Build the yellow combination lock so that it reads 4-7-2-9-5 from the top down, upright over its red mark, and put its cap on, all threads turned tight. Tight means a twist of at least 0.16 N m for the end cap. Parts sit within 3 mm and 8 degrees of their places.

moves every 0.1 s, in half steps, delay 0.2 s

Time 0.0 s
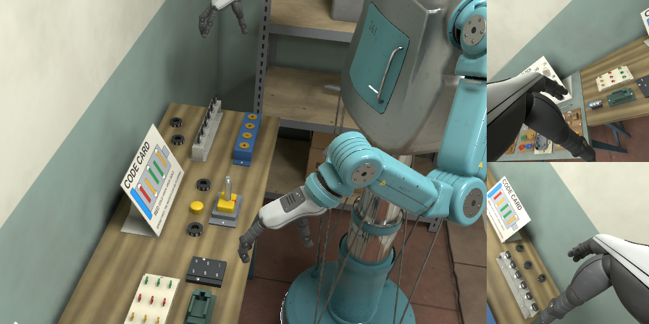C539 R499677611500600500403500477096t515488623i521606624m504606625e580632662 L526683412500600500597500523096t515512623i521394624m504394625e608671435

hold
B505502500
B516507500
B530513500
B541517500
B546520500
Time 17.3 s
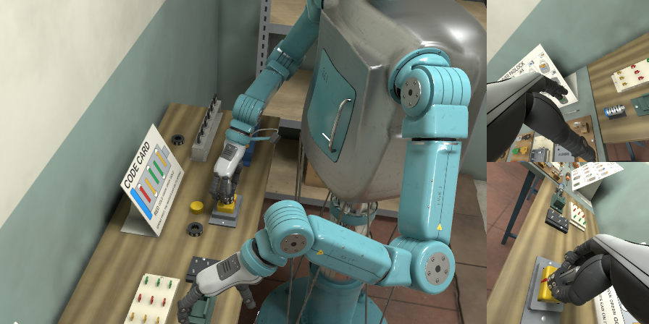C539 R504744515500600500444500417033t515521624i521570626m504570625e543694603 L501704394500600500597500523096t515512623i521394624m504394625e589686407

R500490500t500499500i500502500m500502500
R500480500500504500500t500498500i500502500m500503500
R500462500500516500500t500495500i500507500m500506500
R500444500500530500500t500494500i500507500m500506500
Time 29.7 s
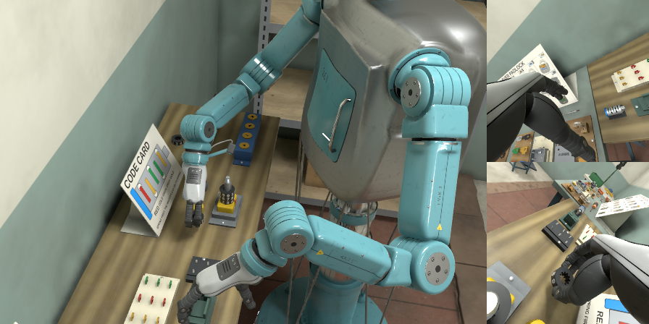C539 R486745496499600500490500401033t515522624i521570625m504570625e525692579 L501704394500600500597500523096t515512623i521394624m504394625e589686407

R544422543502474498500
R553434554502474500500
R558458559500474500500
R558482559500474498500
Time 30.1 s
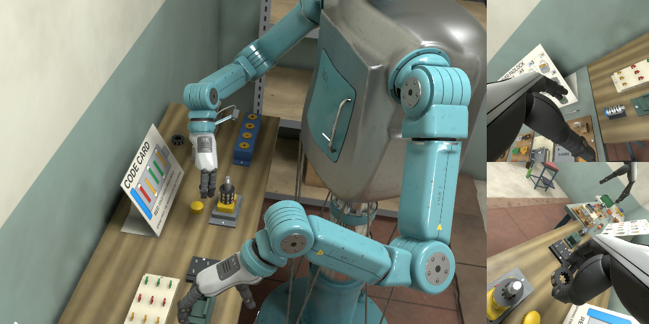C539 R494727504499600500509500400033t515522624i521570626m504570625e522687588 L501704394500600500597500523096t515512623i521394624m504394625e589686407

R544504543502478498500
R526516525502484498500
R512514510500490498500
R503506503
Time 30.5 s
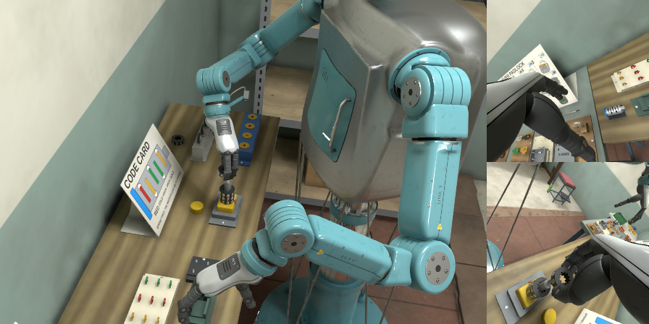C539 R504724514499600500526500403033t515522624i521570626m504570625e524685600 L501704394500600500597500523096t515512623i521394624m504394625e589686407

hold
hold
R500508500502506500500
R500516500500510500500
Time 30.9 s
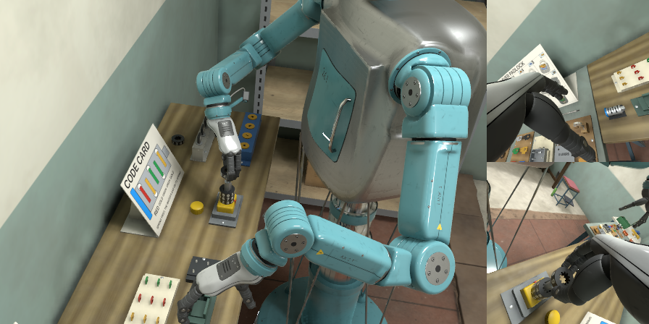C539 R505725515500600500529500404033t515522624i521570626m504570625e525685601 L501704394500600500597500523096t515512623i521394624m504394625e589686407

R500522500
R500526502500502500500
R500528500
R500528500
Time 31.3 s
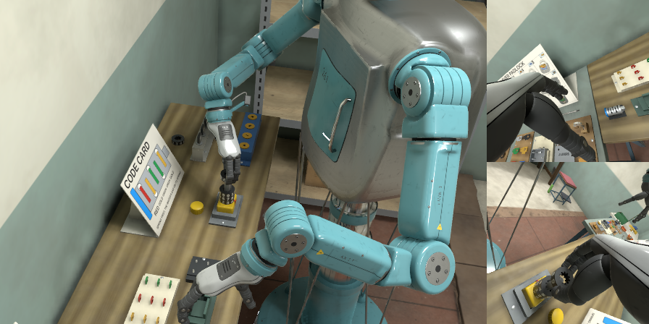C539 R505729515500600500525500403033t515522624i521570626m504570625e526686602 L501704394500600500597500523096t515512623i521394624m504394625e589686407

R500528500
R500528500
R500522500
R500514500
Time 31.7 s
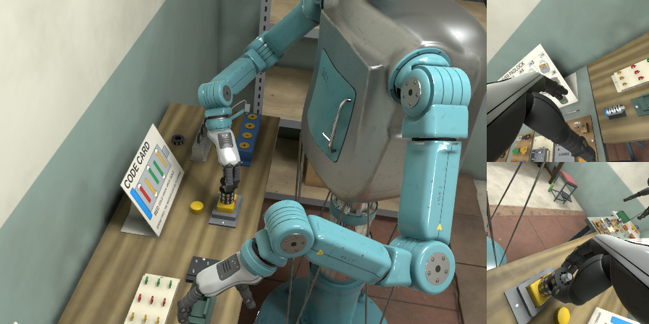C539 R505735515500600500525500403033t515522624i521570626m504570625e528687601 L501704394500600500597500523096t515512623i521394624m504394625e589686407

hold
hold
hold
Rt501508499i500495499m500498500
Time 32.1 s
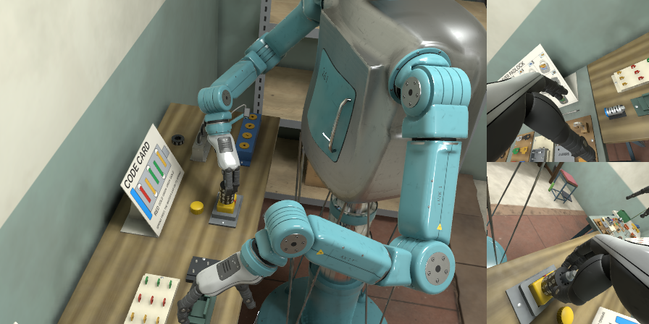C539 R505738515500600500525500403033t515522624i521570626m504570625e529688601 L501704394500600500597500523096t515512623i521394624m504394625e589686407

Rt500499500i500499500m500499500
R500498500i500501500m500501500
R500496500t500499500i500502500m500502500
R500490500t500499500i500502500m500503500
R500480500t500498500i500503500m500503500
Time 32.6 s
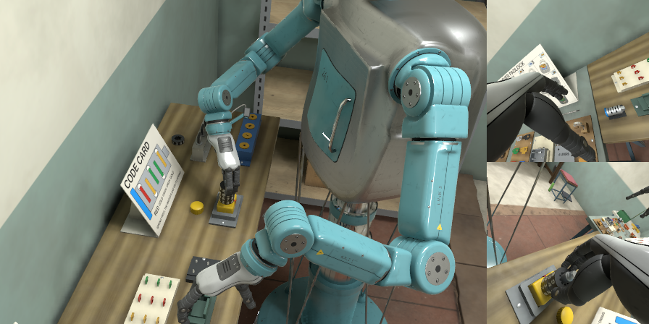C539 R505737515500600500525500403037t515520624i521571626m504571625e529688601 L501704394500600500597500523096t515512623i521394624m504394625e589686407

R498462502500504500500t500494500i500508500m500506500
R494446510500510500500t500495500i500507500
R480442537500514500500m500504500
R464446567500516500500
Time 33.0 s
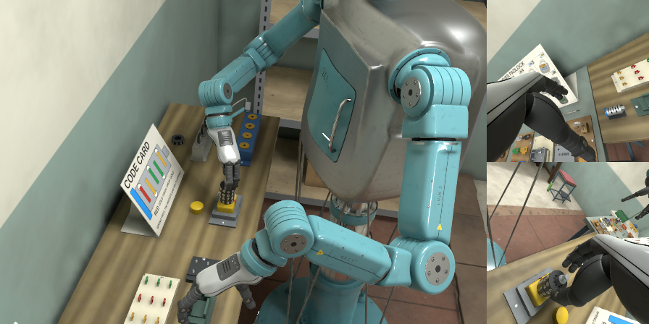C539 R505731516500600500522500403046t515516624i521577626m504576625e528687602 L501704394500600500597500523096t515512623i521394624m504394625e589686407

R454460588500516500500
R452476597500516498500
R450486599500518498500
R448494600500518500500
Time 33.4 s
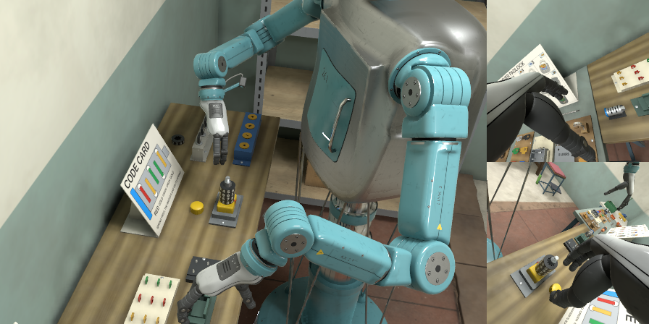C539 R497721531500600500511500401050t515514624i521580626m504579625e528680613 L501704394500600500597500523096t515512623i521394624m504394625e589686407

R446502600502518500500
R446508600502518500500
R448516598500516500500
R450524597500516502500
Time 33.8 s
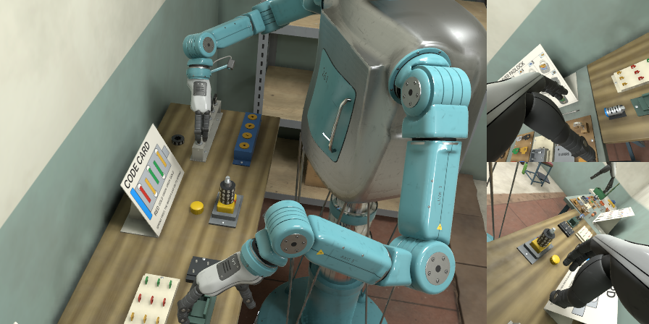C539 R485720553500600500497500400050t515514624i521580626m504579625e532670626 L501704394500600500597500523096t515512623i521394624m504394625e589686407

R451534595502518502500
R452544590502518500500
R457558583500518500500
R461570574500518500500
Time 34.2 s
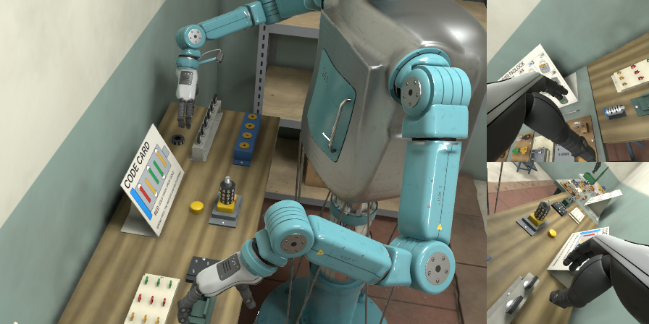C539 R474726573500600500484500401050t515514624i521580626m504579625e536665631 L501704394500600500597500523096t515512623i521394624m504394625e589686407

R470580558502516502500
R478584542502516502500
R488572521502514500500
R495550507500512500500
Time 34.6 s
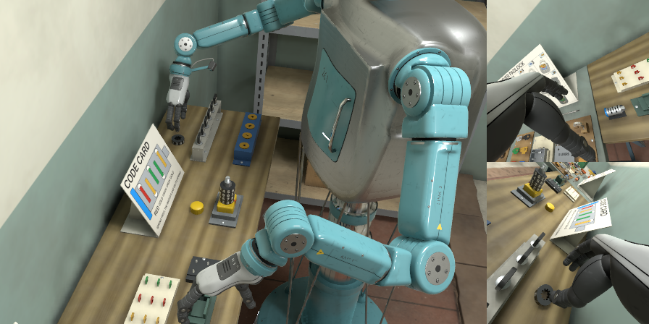C539 R467742588500600500472500404050t515514624i521580626m504579625e536670628 L501704394500600500597500523096t515512623i521394624m504394625e589686407

R498526502
R500508502502502502500
hold
hold
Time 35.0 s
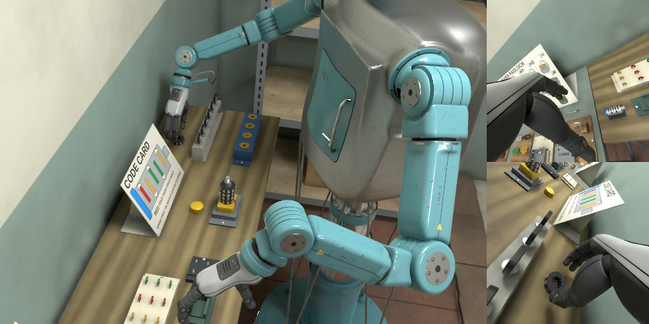C539 R466751590500600499465499406050t515514624i521580626m504579625e535675623 L501704394500600500597500523096t515512623i521394624m504394625e589686407

R500516498t500504500i500497500m500497500
R500532498t500506500i500494500m500495500
R500532498t500506500m500495500
R500522500t500505500i500493500m500495500
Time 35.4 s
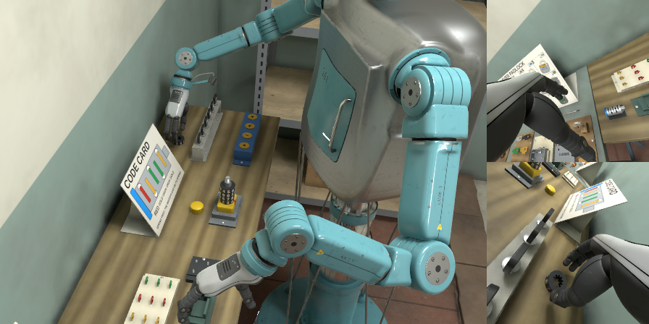C539 R466753590500600500465500406047t515516624i521578626m504578625e535676623 L501704394500600500597500523096t515512623i521394624m504394625e589686407

R502512500t500504500i500493500m500495500
Rt500504500i500493500m500495500
Rt500499500i500499499m500498500
Rt501506499i500495499
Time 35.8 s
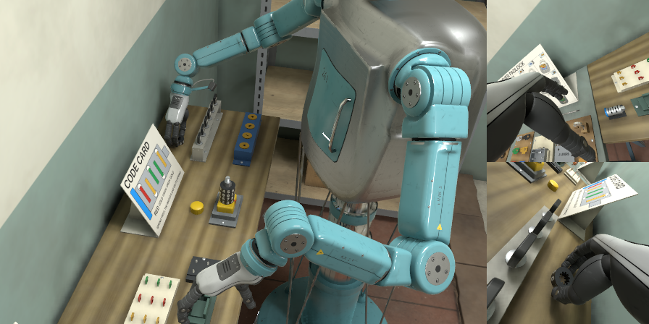C539 R466757590500600500465500406036t515520625i521571626m504572625e534678620 L501704394500600500597500523096t515512623i521394624m504394625e589686407

Rt501513497i499492498m500498499
Rt502518496i499489497m500496498
R500496500
R500474498500494500500i500488497m500495498
R501446496500488500500m500495499
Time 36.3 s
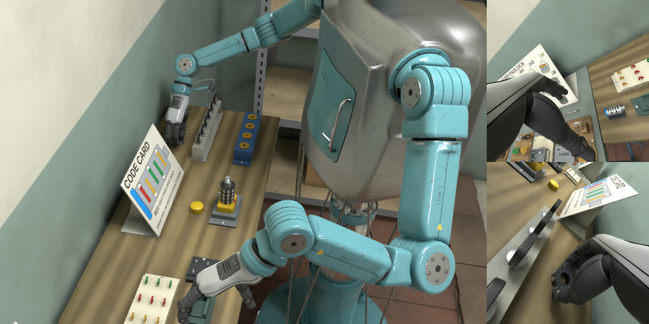C539 R466757590500600500465500406033t515522624i521570625m504571625e535678620 L501704394500600500597500523096t515512623i521394624m504394625e589686407

R507420486500482500500
R515404474500478500500
R522402458498476498500
R528410443498476498500
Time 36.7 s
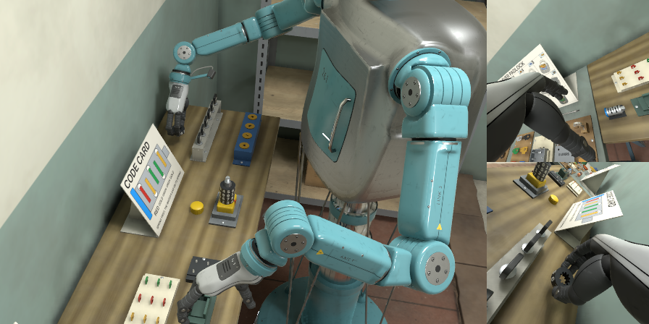C539 R467744588499600501475500403033t515522624i522569625m504570625e535674625 L501704394500600500597500523096t515512623i521394624m504394625e589686407

R535424429500476500500
R543438419500476500500
R546454412498476498500
R549464405498476498500
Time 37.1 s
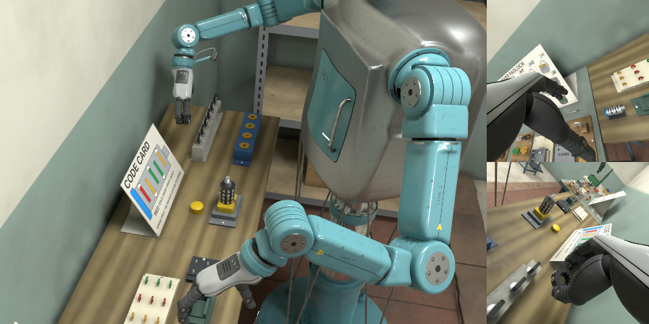C539 R475724572499600501495501400033t515522624i522569625m504570625e535667630 L501704394500600500597500523096t515512623i521394624m504394625e589686407

R550476403500476500500
R550484403500476500500
R550492401498476498500
R552498400498476498500
